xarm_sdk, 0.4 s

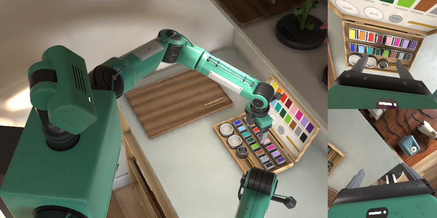R 541 51 237, 0 0 -100, 0 -100 0, 110. L 571 484 100, 1 -1 -100, 54 -84 1, 84. Camera 400 -592 1509, -11 63 -77, 99 12 -4
right.set_servo_cartesian([541.0, 51.2, 236.5, 179.9, 0.1, 0.0])
right.set_gripper_position(850)
left.set_servo_cartesian([571.3, 484.3, 100.1, 179.1, -0.3, 32.5])
left.set_gripper_position(647)

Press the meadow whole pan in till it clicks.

right.set_servo_cartesian([540.8, 51.0, 236.4, 179.9, 0.1, 0.0])
left.set_servo_cartesian([570.8, 484.7, 159.1, 179.2, 0.2, 32.5])
left.set_gripper_position(696)
